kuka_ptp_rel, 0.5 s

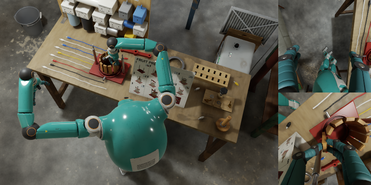R joints 117 43 -81 85 -73 90 -132, 497 -39 183, 0 0 -100, 95 32 1, 5, tips 0 -12 145, 12 11 146, -12 11 146. L joints 110 108 -67 98 -68 113 -30, 361 469 315, 1 0 -100, 64 -77 1, 126, tips 0 75 145, 12 -74 147, -12 -74 147. Torso joints 458. Base. Camera -490 189 1771, 40 -18 -90, -35 -94 3

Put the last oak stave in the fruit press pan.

R: PTP_REL {A1 -1.54, A2 -0.34, A3 -0.27, A4 -0.44, A5 -1.79, A6 -2.38, A7 -0.06}
R: GRIP(0.0)
